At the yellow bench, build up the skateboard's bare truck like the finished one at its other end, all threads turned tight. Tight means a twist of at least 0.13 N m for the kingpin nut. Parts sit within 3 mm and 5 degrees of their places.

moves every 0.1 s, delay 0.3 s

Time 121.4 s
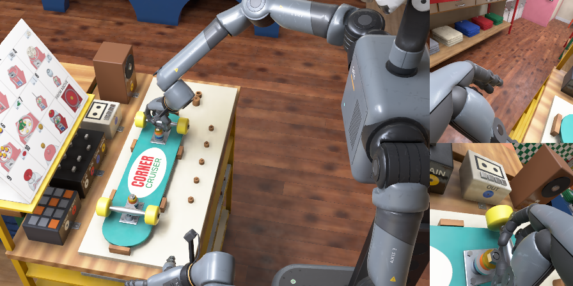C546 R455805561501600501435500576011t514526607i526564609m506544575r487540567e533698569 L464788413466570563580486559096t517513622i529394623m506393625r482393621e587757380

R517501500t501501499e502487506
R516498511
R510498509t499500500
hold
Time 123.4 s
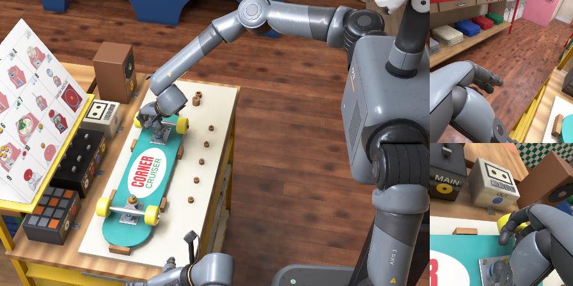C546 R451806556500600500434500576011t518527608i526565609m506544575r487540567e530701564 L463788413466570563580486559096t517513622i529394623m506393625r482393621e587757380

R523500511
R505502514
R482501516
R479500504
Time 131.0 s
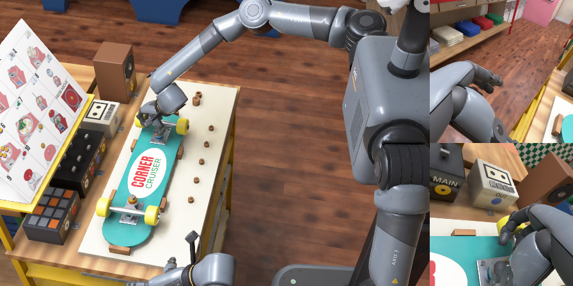C546 R451805557500600500434500576011t517527608i526565609m506544575r487540567e530700563 L464788413466570563580486559096t517513622i529394623m506393625r482393621e587757380

R506499505
R502500503
hold
hold
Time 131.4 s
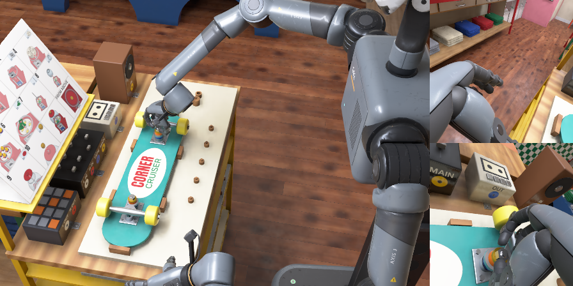C546 R455805559500600500435500576010t518528607i526565609m506544575r487540567e531697566 L464788413466570563580486559096t517513622i529394623m506393625r482393621e587757380

hold
R517499500
R527500502
R507500511
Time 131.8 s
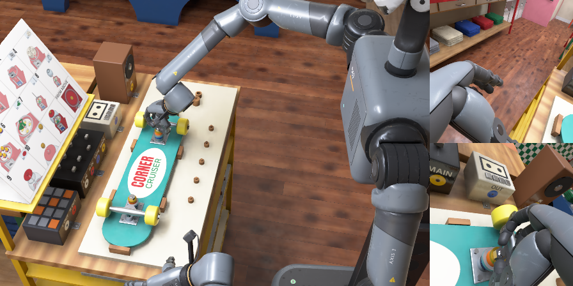C546 R455806559500600500435500576010t517528608i526565609m506544575r487540567e531697567 L463788413466570563580486559096t517513622i529394623m506393625r482393621e587757380

R482501516
R478500505
R486500488
R481500485
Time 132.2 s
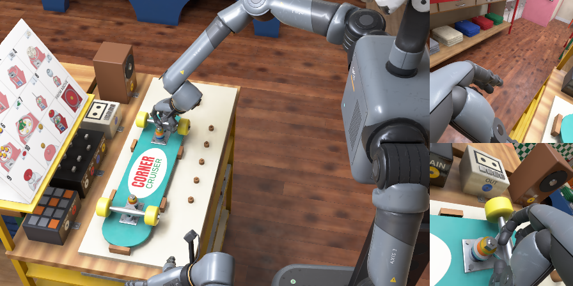C546 R458805563500600500435500576010t517528608i526565609m506544575r487540567e533696569 L464788413466570563580486559096t517513622i529394623m506393625r482393621e587757380

R474500486
R485499481t509500501 L499502498
R499501477t512502500 L497504497
R504502483t514502499 L495504496
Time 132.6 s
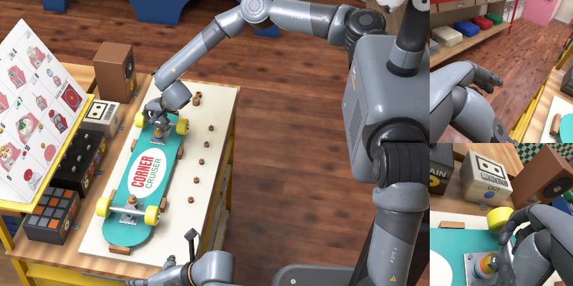C546 R453805562501600501435500576011t508527607i526565609m506544575r487540567e532698566 L464787414466570563580486559096t517513622i529394623m506393625r482393621e587757380

R506501498t511501499 L497502496
R509499508t501500500 L501499499
R509498511t498499500 L502497505
R507499510500501500500 L500498507
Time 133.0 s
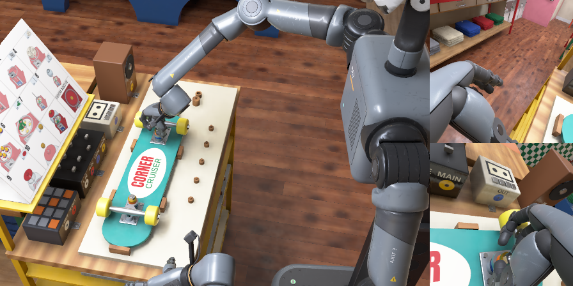C546 R453806556500600500434500575010t519528608i526565609m506544575r487540567e530698564 L463789412466570563579486559096t517513622i529394623m506393625r482393621e588757379

R503501505 L498500504
R499501500t499500500
R498500498
L501500498
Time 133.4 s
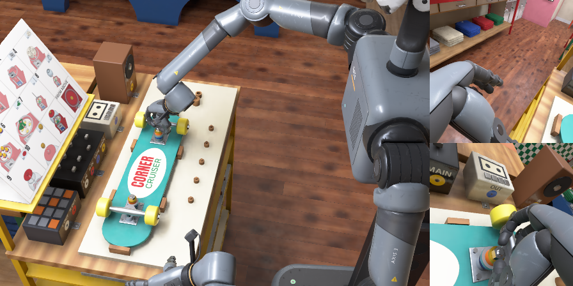C546 R456805560500600500435500576011t518527607i526565609m506544575r487540567e531697567 L464788414465570563579486559096t517513622i529394623m506393625r482393621e587757380

R501500499 L502499499
R500500499 L502499499
hold
R499500499500498500500t500499500i500501500
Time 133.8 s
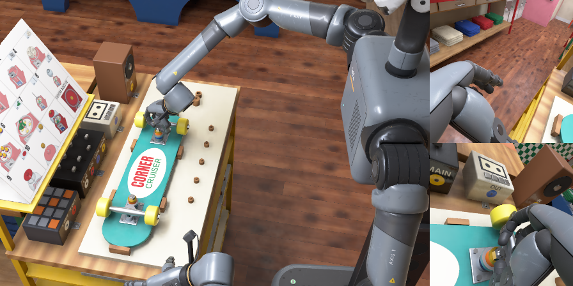C546 R456805559500600500435500576011t517527607i526565609m506544575r487540567e531697567 L463788413466570563580486559096t517513622i529394623m506393625r482393621e587757380

R500500499500492500500
R501500500500486500500
R501500501500483500500
R500500501500483500500 L500500501
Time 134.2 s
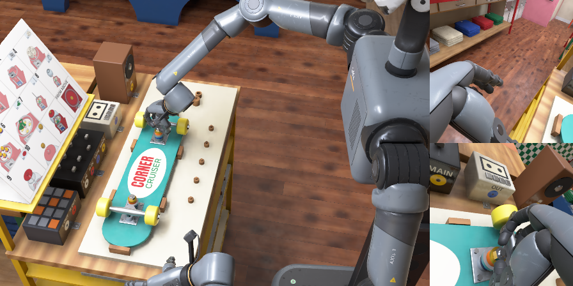C546 R455806559500600500433500574011t517527607i526566609m506544575r487540567e531697567 L463788413466570563580486559096t517513622i529394623m506393625r482393621e587757379

R499499500499483500500
R499499500499482500500
R499500500500482500500
R500501500500482500500
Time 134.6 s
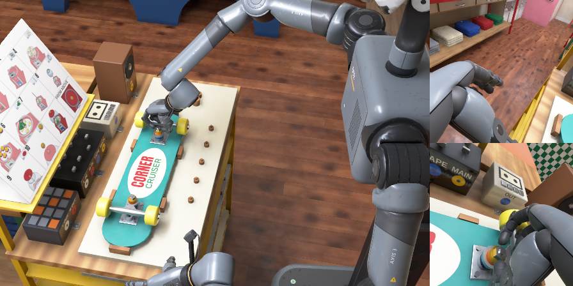C546 R455806559500600500415500553012t517527607i526566609m506544575r487540567e534695571 L463788413466570563580486559096t517513622i529394623m506393625r482393621e587757380

R500500500499483500500e503498505
R500500500499483500500
R500500499499482500500e507504510
R500501500499482500500e512513516
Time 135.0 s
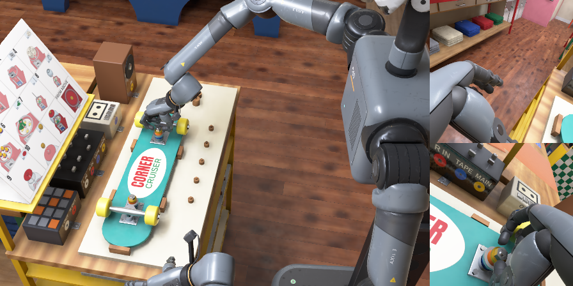C546 R455806559500600501405500531012t517527607i526566609m506544575r487540567e535694573 L463788413466570563580486559096t517513622i529394623m506393625r482393621e587757380

R500500500499482500500
R499499500499484500500
R499499501499490501500
R500500501500496501500
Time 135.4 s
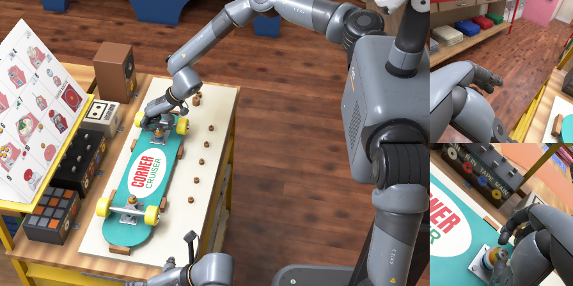C546 R455806559500600500400500501012t517527607i526566609m506544575r487540567e540698579 L463788413466570563580486559096t517513622i529394623m506393625r482393621e587757380

hold
hold
hold
hold
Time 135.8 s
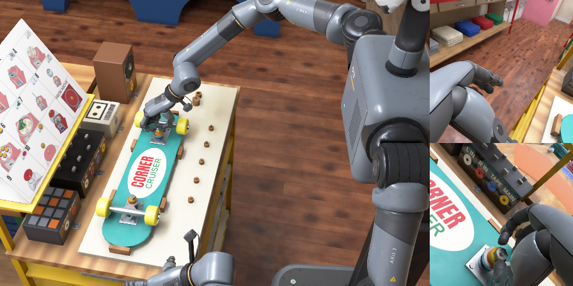C546 R455805559500600500400500493012t517527607i526566609m506544575r487540567e543702583 L463788413466570563580486559096t517513622i529394623m506393625r482393621e587757380

hold
R500501500
hold
R500500500
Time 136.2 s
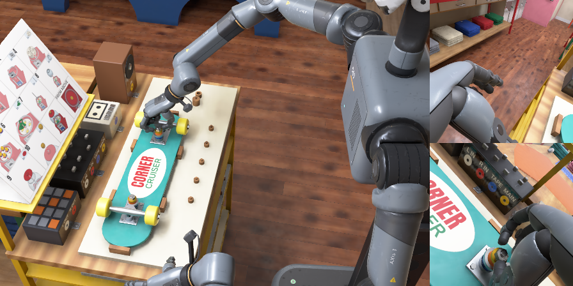C546 R455806559500600500400500493012t517527607i526566609m506544575r487540567e543702583 L463788413466570563580486559096t517513622i529394623m506393625r482393621e587757380

hold
hold
R500500502
R500499503t500503500i500497500
Rt500505500i499495500
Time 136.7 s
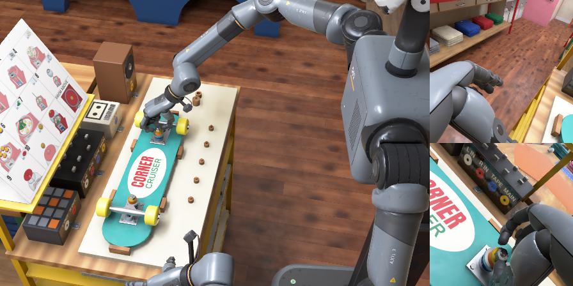C546 R455806559500600500400500493012t517527607i526566609m506544575r487540567e543702583 L463788413466570563580486559096t517513622i529394623m506393625r482393621e587757380

hold
Ri499495500
Ri499495500
Rt500497500i500499499
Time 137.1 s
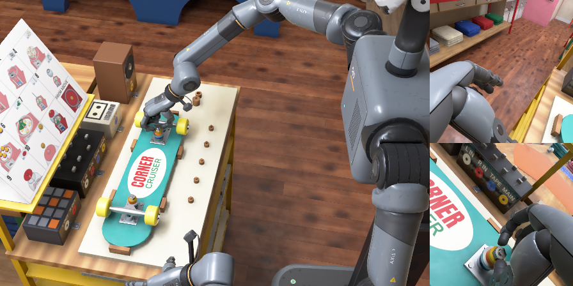C546 R454806560500600500400500493007t517530607i525563609m506544575r487540567e544702583 L463788413466570563580486559096t517513622i529394623m506393625r482393621e587757380

Rt501506497i499492495m500500498r500500499
Rt503517492i499484489m500500497r500500497
Rt504523487i498478484
Rm500500497r500500497
R501500500500501499500t504524487i498476483m500500497r500500497
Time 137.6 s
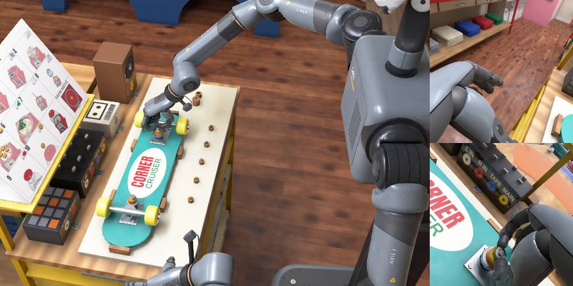C546 R454806560500600500400500493004t517531607i525559609m506544574r487540566e544702583 L463788413466570563580486559096t517513622i529394623m506393625r482393621e587757380

R501501500500508499500m500500497r500500497
R502501500500515500500m500500497r500500497
R502502501500518500500m500500497r500500497e484479481
R502501502501519499500
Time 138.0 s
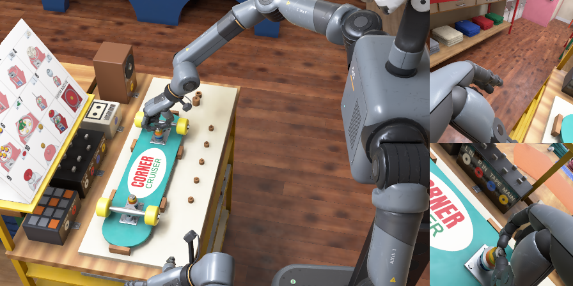C546 R454805560500600500400500495003t517532607i525560609m506544570r487540562e544702583 L463788413466570563580486559096t517513622i529394623m506393625r482393621e587757380

R501501502501519500500t507523486i498475482m500500497r500501498
R501501503501519500500
R502501503500520500500
R502501503500520500500i498476481m500501498r500501499
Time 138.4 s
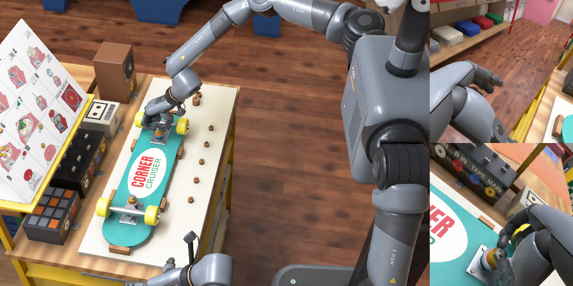C546 R455805559500600500402500521003t514532608i525560610m506544567r487541559e537694576 L463788413466570563580486559096t517513622i529394623m506393625r482393621e587756380

R502501502501520500500
R502501503501519499500t510524485r500501499
R502501503500519499500
R502501503500520500500
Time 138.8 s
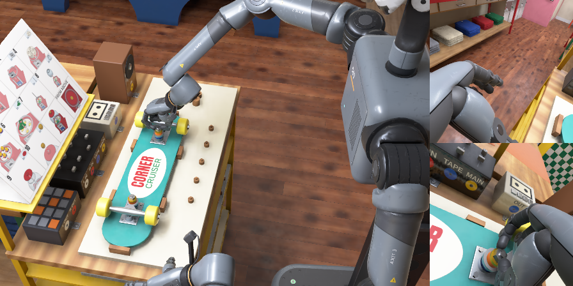C546 R455805559500600499412500547003t512532608i525559610m506545564r487542557e535694572 L463788413466570563580486559096t517513622i529394623m506393625r482393621e587757380

R502501503501520500500
R502501503501519500500
R502501502500513500500
hold
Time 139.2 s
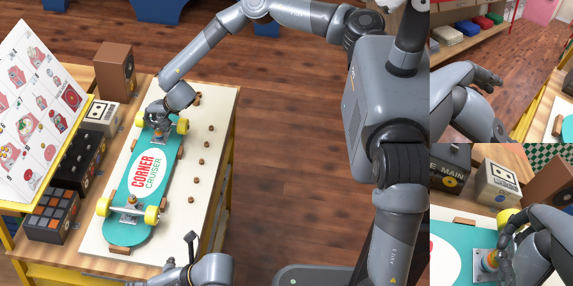C546 R455805559500600499428500570003t511533608i525559610m506545563r486543557e533696569 L463788413466570563580486559096t517513622i529394623m506393625r482393621e587757380

Rt515524485
hold
Rt512520489i498480485
R501501502t505508496i499491495
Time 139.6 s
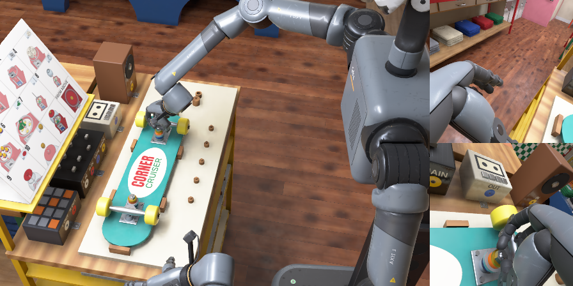C546 R455805559500600499439500579002t509533607i525559610m506545563r486543557e531698566 L463788413466570563580486559096t517513622i529394623m506393625r482393621e587756380

R500499501500500500500t500499500i500501500
R500491500
R501480500
R506469497t500499500i500501500
R512463493t504498500i500502499m500499505r500499504
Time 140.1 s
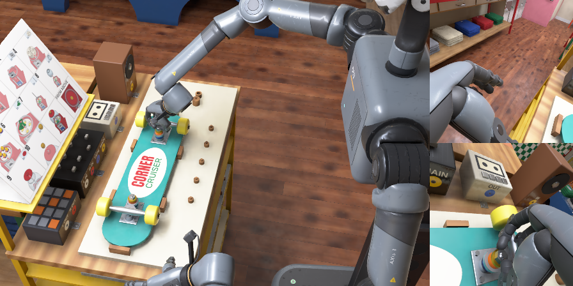C546 R455805559500600500438500579003t509533607i525559610m506545563r486543557e531698566 L463788413466570563580486559096t517513622i529394623m506393625r482393621e587757380

R518463489t506493500i501507499m500500506r500498506 L501500499
R523466487t506498500i500501499m500500506r500498507
R524472487t504495500i500505500m500500506r500499505
R522478489t502498500m500499505r500500504
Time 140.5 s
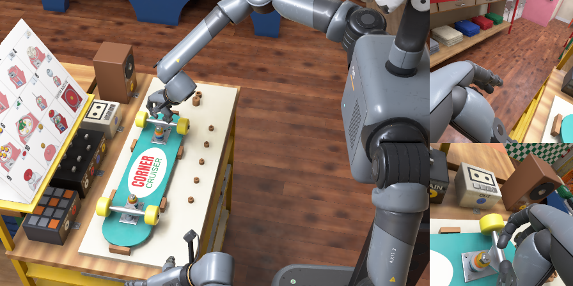C546 R459791558499600500439500579005t511531607i525561609m506544566r487542559e534688570 L463788413466570563580486559096t517513622i529394623m506393625r482393621e587756380

R517484492t502492500i501509500m500499504
R512489494t501489501i501512500
R506494497m500500501
Rt500494500
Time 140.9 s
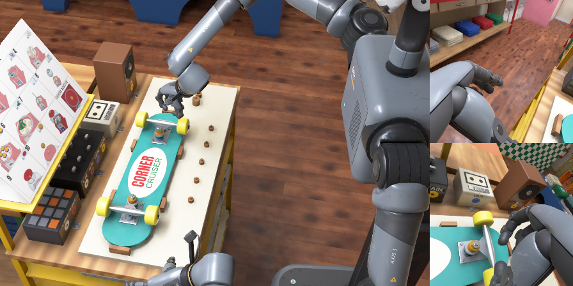C546 R469779552499600499439500579014t517525607i526568609m506544574r487541566e540676575 L464788413466570563580486559096t517513622i529394623m506393625r482393621e587756380

hold
hold
hold
hold
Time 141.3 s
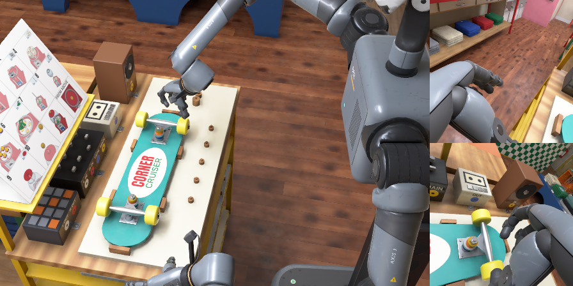C546 R470778551500600499439500579029t517515608i527577609m506544575r487541566e540675576 L464788413466570563580486559096t517513622i529394623m506393625r482393621e587756380

hold
R500500499
hold
hold
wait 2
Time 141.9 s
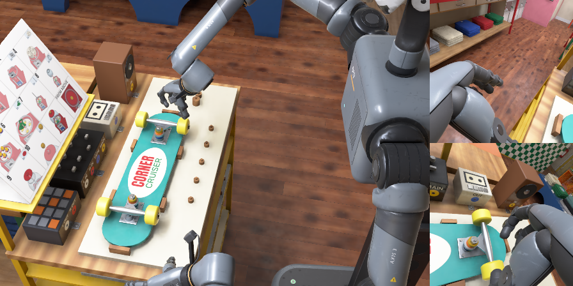C546 R470778551500600499439501579029t517515608i527578609m506544575r487541566e540675576 L464788413466570563580486559096t517513622i529394623m506393625r482393621e587756380

hold
hold
hold
hold
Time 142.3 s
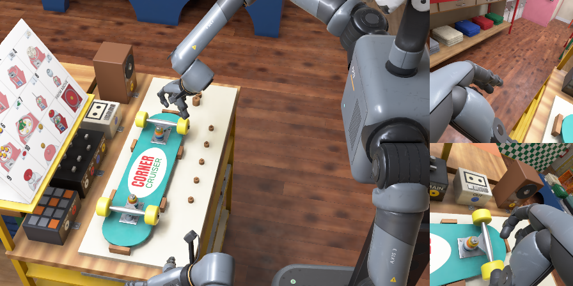C546 R470778551500600499439501579029t517515608i527578609m506544575r487541566e540675576 L464788413466570563580486559096t517513622i529394623m506393625r482393621e587756380

hold
hold
hold
hold
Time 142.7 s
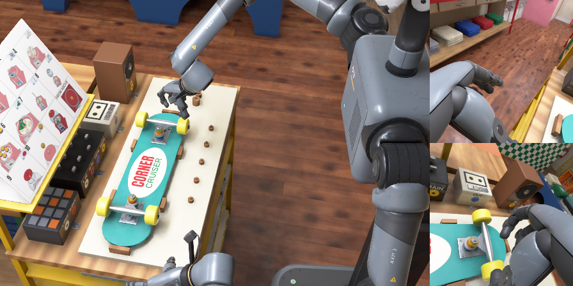C546 R470778551500600499439501579029t517515608i527578609m506544575r487541566e540675576 L464788413466570563580486559096t517513622i529394623m506393625r482393621e587756380

done
